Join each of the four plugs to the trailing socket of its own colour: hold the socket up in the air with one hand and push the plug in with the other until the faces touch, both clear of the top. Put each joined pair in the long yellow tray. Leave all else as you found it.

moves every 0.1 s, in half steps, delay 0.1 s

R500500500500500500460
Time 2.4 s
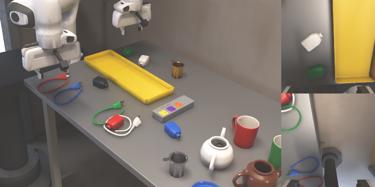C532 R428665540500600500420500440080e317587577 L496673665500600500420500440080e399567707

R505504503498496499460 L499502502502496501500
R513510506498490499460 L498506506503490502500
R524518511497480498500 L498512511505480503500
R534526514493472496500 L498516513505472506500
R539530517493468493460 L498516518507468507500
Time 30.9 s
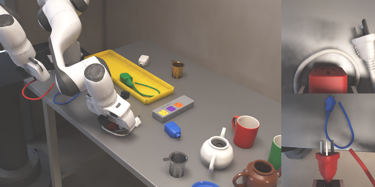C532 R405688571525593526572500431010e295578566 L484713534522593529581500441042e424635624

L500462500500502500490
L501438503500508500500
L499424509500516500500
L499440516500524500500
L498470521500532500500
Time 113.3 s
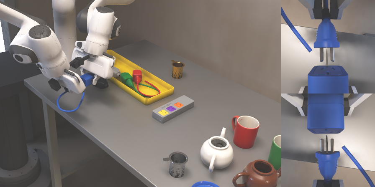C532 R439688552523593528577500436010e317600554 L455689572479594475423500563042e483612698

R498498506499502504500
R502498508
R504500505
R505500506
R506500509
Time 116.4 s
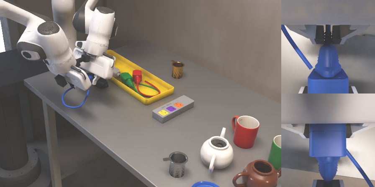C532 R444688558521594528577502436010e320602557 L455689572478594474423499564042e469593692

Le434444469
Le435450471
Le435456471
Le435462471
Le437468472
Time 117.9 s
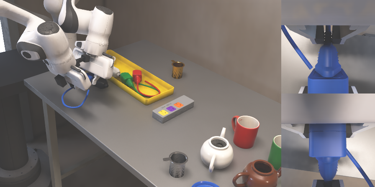C532 R444688558521594528577502436010e321602557 L455689572479594475423500564042e439576678

hold
R500500500
hold
hold
hold
hold
R500500500500500500518
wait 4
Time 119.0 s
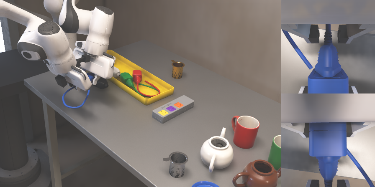C532 R444688559521594528577502436028e321602557 L455689572479594475423500563042e439576678

hold
R496492495
R492476487
R481458478500502500540
R469444471500500500540
R454444464500500500540 L502500504500502500500
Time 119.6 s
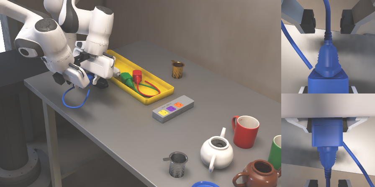C532 R441681555522594528576501435028e316597557 L455689572479595475423500564042e439576678

R443460459500500500540 L507500512500510500500
R444478462501500503535 L511500522500520500500e512500518
R457486471 L518500534500528500500e516498526
R475492483 L522500542500532500500
L525500546502534501500
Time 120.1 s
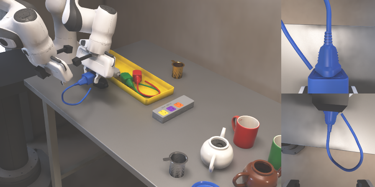C532 R428673546521594527576501435080e306588557 L458689578476595479435500576042e441575682

L525500546503536499500
R500500500 L523502547503536499500
L522500546500536500500
L525500546500536500500e495494514
L526500547501536498500e495494511
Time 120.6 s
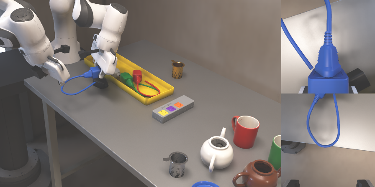C532 R427673546521594527576502435080e305588557 L464689591471595489466501594042e441574687

L523500545501536498500e497496512
L523502547503536499500e498496511
L523500547502536501500e496496509
L525500546500536500500e493496510
L525500546501538498500
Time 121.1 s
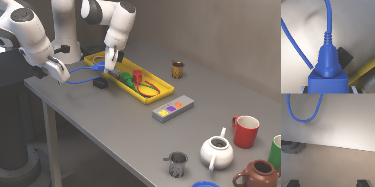C532 R427673546521594527576502435080e305588557 L471689604470595500501500600042e440573691

L525500546501536498500
L525500546501536498500
L523502547500536500500
L525502546500536500500e486494503
L525500546501536498500
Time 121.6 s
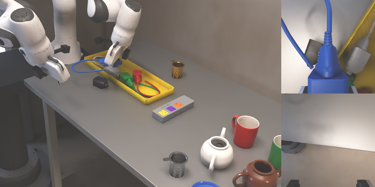C532 R427673546521594527576502435080e305588557 L478690616473596510537501593042e437572693

L523500545501536498500
L525500546501536498500
L526500547500536500500
L525500546498536499500
L525500546499536497500
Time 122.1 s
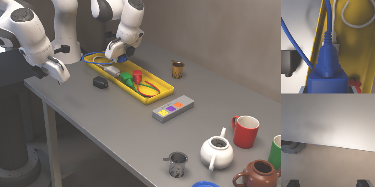C532 R427673546521594527576502435080e305588557 L485690629479596518567500574042e432570693

L523504545501536498500
L525510546501536498500
L523528540500530500500e519504511
L514556526500518500500
L507576512500510500500
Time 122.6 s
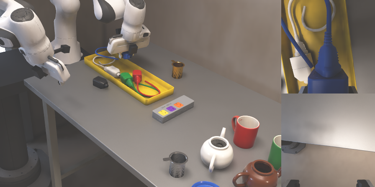C532 R427673545521594527576502435080e305588557 L491695641487596524587500549042e437571696

L501574503
L497560498e564532509
L498546499
L498530499
L499516497
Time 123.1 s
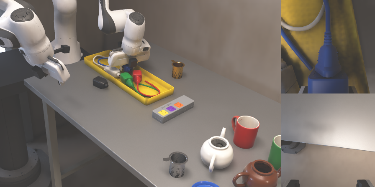C532 R427673546521594527576502435080e305588557 L492711642487596524589500546042e453579700

L499506497
hold
hold
L500504500498500499510
L500504500498500499509
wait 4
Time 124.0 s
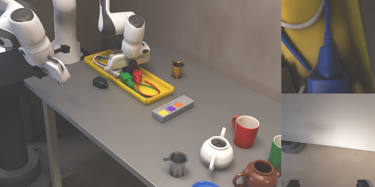C532 R427673546521594527576502435080e305588557 L492713641488596524589500546042e454579700

hold
hold
L500492500
L500478500
L500460500500500500529
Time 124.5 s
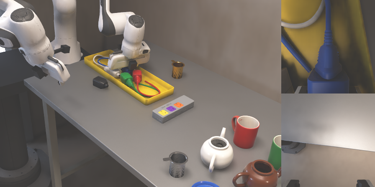C532 R427673546521594527576502435080e305588557 L492712641488596523589500547051e452578700

L500440500e436466488
L500424500e411460474
L500416500e388460458
L502418501
L500424500
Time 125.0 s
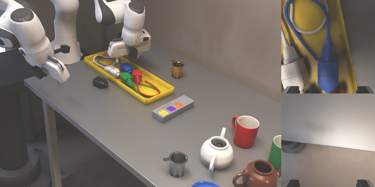C532 R427673546521594528576502435080e306589557 L492693642488597523589500546080e426569691

L497438501e405498448
L500456500
L500472500
hold
L500496500
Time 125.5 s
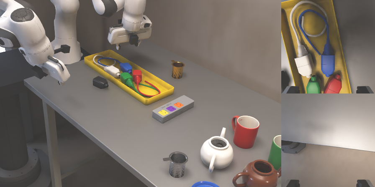C532 R427673546521594528576502435080e305588557 L492680641488597523589500546080e411569683

hold
hold
hold
hold
hold
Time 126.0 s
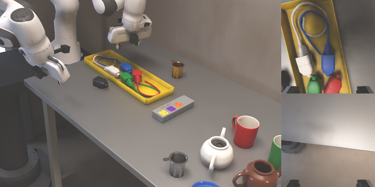C532 R427673546521594527576502435080e305588557 L492680641488596523589500546080e411569683

hold
hold
hold
hold
hold
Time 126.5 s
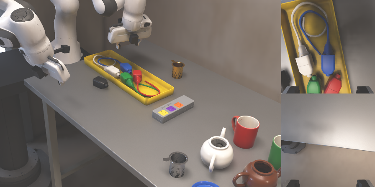C532 R427673546521594527576502435080e305588557 L492680641488596523589500546080e411569683

done
